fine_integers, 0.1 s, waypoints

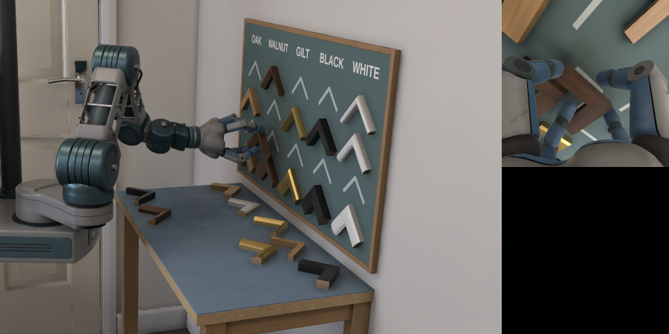R 573 244 197, 95 30 -7, 26 -66 71, 84, tips 0 -51 157, 33 0 154, 0 53 158, -33 0 154. Base. Camera 406 -1628 641, 9 96 -27, 100 -7 5
57327,24396,19731,17849,10808,18843,8435,0,-5059,15733,3318,0,15416,0,5276,15757,-3288,0,15414,0,0,0

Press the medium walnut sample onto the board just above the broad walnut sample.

58342,24596,20349,17223,10428,19437,6947,0,-3773,15532,3290,0,15406,0,3333,15360,-3259,0,15404,14,4,1
